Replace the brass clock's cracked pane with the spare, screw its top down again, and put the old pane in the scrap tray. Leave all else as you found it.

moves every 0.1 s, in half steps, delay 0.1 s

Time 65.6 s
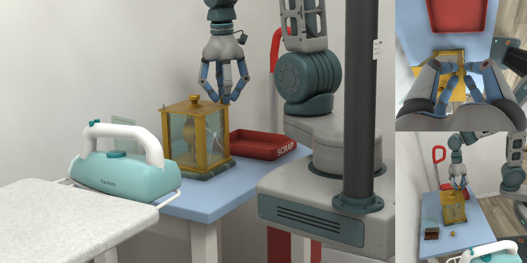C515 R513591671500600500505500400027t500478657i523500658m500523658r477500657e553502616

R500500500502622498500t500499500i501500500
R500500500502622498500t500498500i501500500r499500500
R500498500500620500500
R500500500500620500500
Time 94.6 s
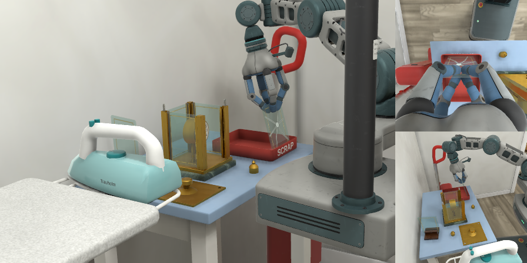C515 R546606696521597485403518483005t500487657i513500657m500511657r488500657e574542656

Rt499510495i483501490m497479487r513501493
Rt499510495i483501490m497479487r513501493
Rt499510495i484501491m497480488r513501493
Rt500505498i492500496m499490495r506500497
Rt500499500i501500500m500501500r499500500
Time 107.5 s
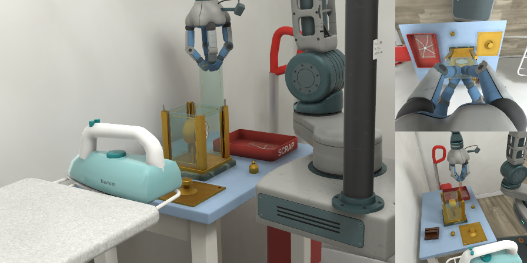C515 R505568659503600500401503486005t500490657i512500656m500513657r486500656e560502615

R500550500i484498490m501484491r514498493
R500560500i484498490m501484491r514498493
R500560500i484498490m501484491r514498492
R500560500i484498490m501484491r514498492
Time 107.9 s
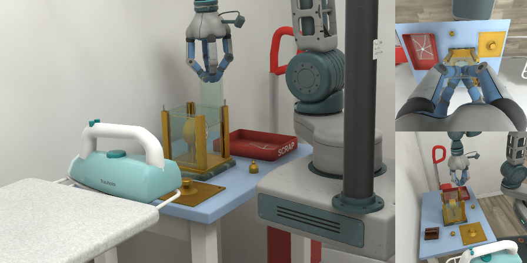C515 R505577659503600500401503486005t500490657i512500656m500513657r485500657e559502616

R500560500i484498490m502484491r514498492
R500558500i484498490m502484491r514498493
R500554500i484498490m502484491r514498493
R500546500i484498490m502484491r514498493
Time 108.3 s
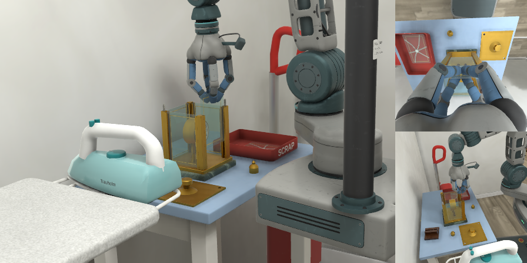C515 R505590659503600499401503486005t500490657i512500656m500513657r486500656e557503618

R500536500i484498490m502484491r514498492
R500526500i484498490m502484491r514498492
R500520500i484498490m502484491r514498492
R500514500i484498490m502484491r514498493
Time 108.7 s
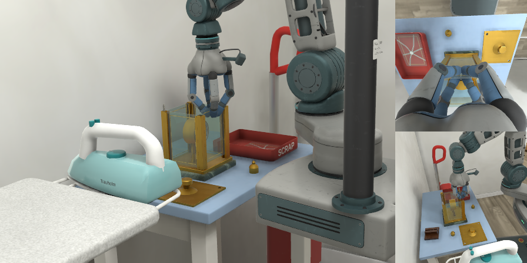C515 R505598660503600499401503486005t500490657i512500656m500513657r486500656e555503620

R500510500i483498490m502484491r513498493
Ri483498490m502484491r513498493
R500502500i484498490m502484491r513498493
Ri484498490m502484491r514498493
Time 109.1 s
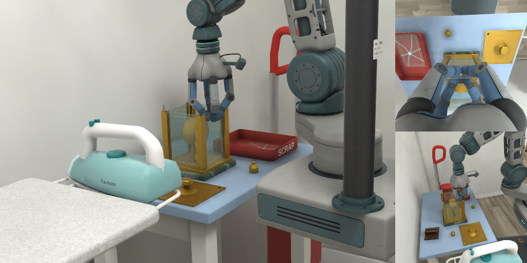C515 R505600659503600500401503486005t500490657i511500656m500513657r486500656e554503620

Ri483498490m502484491r513498493
R500500500i483498490m502484491r513498493
Ri483498490m502484491r513498493
Ri483498490m502484492r513498493
Ri483498490m502484492r513498493
Rt500510494i487498492m502487493r511498494
Rt500504498i495499497m501495497r504499498
R500502500t500499500i501500500m500501500r499500500
Rt500497500i503500500m500503500r497500500
Rt500495500i505500500m500505500r495500500
Rt500482500i516500500m500516500r483500500
Rt500475499i524500500m500524499r476500500
Rt500482500i517500501m500516500r485500501
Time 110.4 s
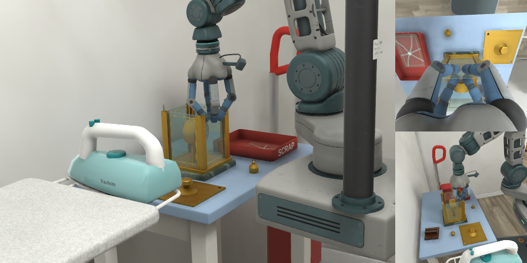C515 R505601659503600500401503486020t500481657i519500657m500520657r478500657e554503620

Rt500493500m500507500r494500500
hold
Rr501500500
hold
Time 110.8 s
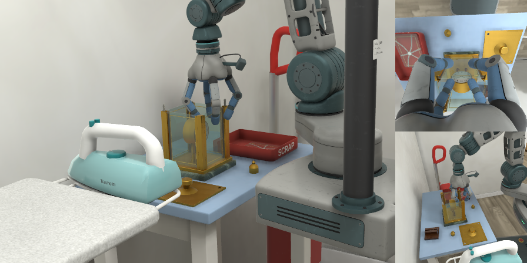C515 R505601659503600500401503486052t500464657i535500658m500536657r464500657e554503620

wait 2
R500496500
R500482500
R500464500
R500450500
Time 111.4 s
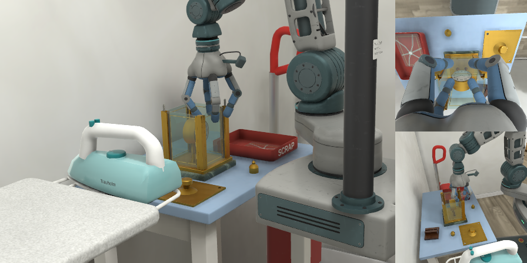C515 R505598660503600500401503486052t500464657i535500658m500536657r464500657e555503620

R500446498
R493460483
R482480462500500500500
R469494434500498500500
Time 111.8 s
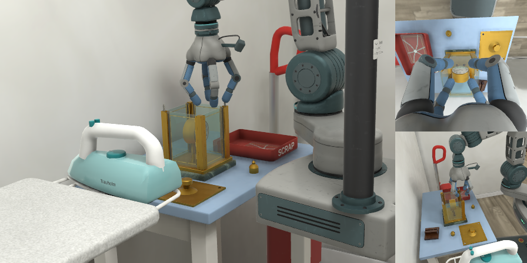C515 R504589657502600500401502486052t500464657i535500658m500536657r464500657e557502617

R457500412
R454506404500498502500
R457514408
R463534421
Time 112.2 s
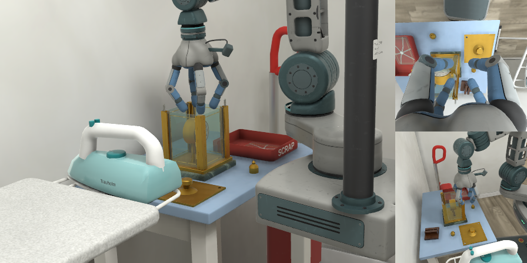C515 R495589639501600501401502485052t500464657i535500658m500536657r464500657e557502612

R469554434498498500500
R476576449498498502500
R482592462
R488604476500498502500
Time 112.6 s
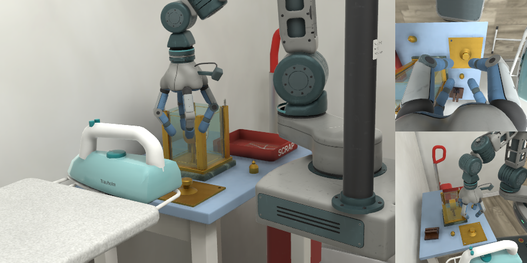C515 R489602626501600500401501484052t500464657i535500658m500536657r464500657e550502610

R494604487500498502500
R499574494
R502534500
R500510502
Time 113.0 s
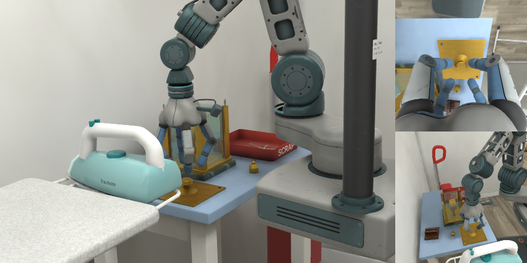C515 R487620623501600500401501483052t500464657i535500658m500536657r464500657e537504612

R500502502
hold
hold
hold
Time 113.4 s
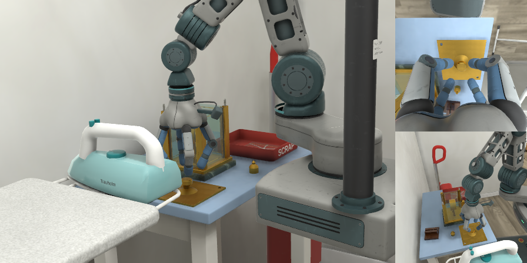C515 R487621623500600500401500483052t500464657i535500658m500536657r464500657e536504612

R498520500t500504500i495500500m500496500r504500500
R498540500
R498544500t500504500i495500500m500496500r505500500
R500532500t500504500i495500500m500496500r504500500
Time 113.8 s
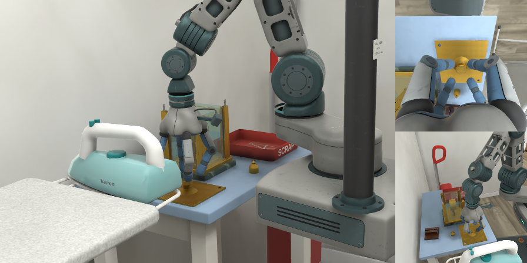C515 R487626623500600500401500483045t500468657i531500658m500533657r467500657e533505613

R502522500t500504500i495500500m500496500r504500500
R500516500t500504500i495500500m500496500r504500500
R500510500t500505500i495500500m500496500r504500500
Rt500504500i495500500m500496500r504500500
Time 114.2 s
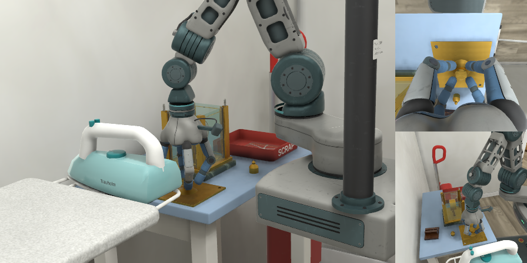C515 R487631623500600500401500483036t500473657i526500658m500528657r472500657e528507614

Rt500505500i495500500m500496500r504500500
Rt500505500i494500500m500496500r504500500
Rt500505500i500500499m500496500r504500500
Rt500499500m500496500r505500500
Rt500504498i491500497m500495498r506500498
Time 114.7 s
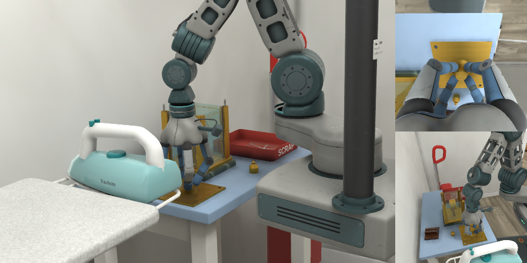C515 R487631623500600500401500483026t500478658i523500658m500524658r477500658e528507614

Rt500512494i479500491m500484492r515500492
Rt500515493i475500488m500480489r520500489
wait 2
R500488500
R500474500
R500456500t500515492i475500486m500478488r522500487
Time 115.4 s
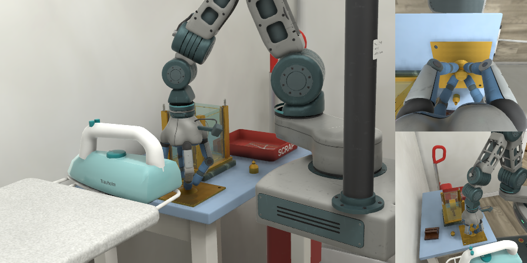C515 R487630623500600500401500484023t500479657i521500658m500522657r478500657e528507614

R500436500t500517491i472500484m500476486r525500485
R498416500t500519490i469500482m500473484r528500484
R498402500r527500484
R500396500
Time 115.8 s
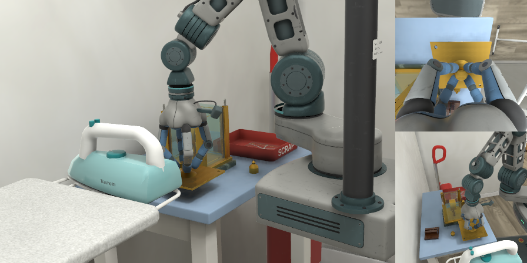C515 R487618623500600500401500483023t500480657i521500658m500522657r479500657e538504611

R500396502
R501396508
R501400518
R503414534e526500508
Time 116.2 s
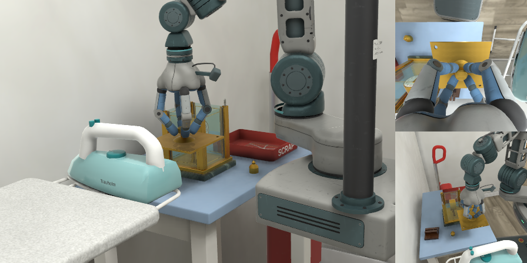C515 R487596624500600500401500483023t500480657i521500658m500522657r479500657e551502608

R506430550e514500512
R509448569
R511462583
R513480593
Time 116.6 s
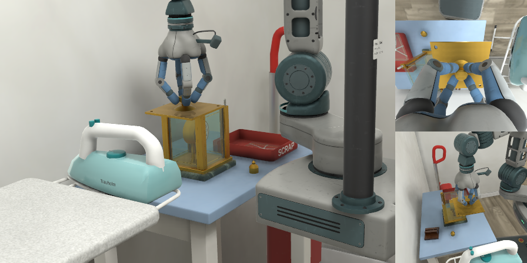C515 R489581634500600500401500483023t500480657i521500658m500522657r479500657e555502610

R514492599500500500500
R512500601
R512504599
R511510579
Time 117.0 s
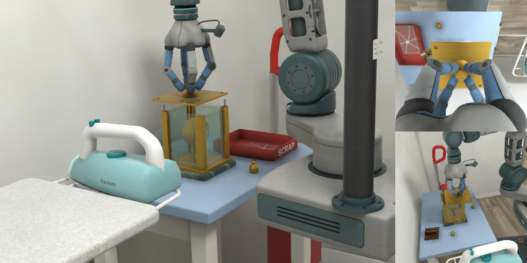C515 R492579655500600500401500483023t500480657i521500658m500522657r479500657e551503616

R509516553
R504514526
R499510508
hold
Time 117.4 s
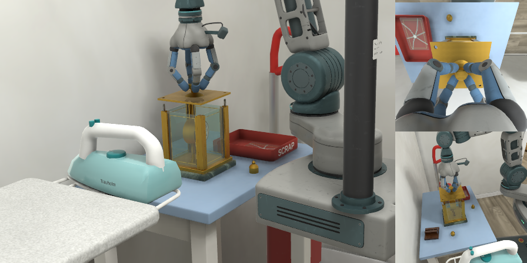C515 R494582668500600500401500483023t500480657i521500658m500522657r479500657e548504622

R500500498
hold
hold
Ri470499482m501473483r527499483
Ri470499482m501473483r527499483
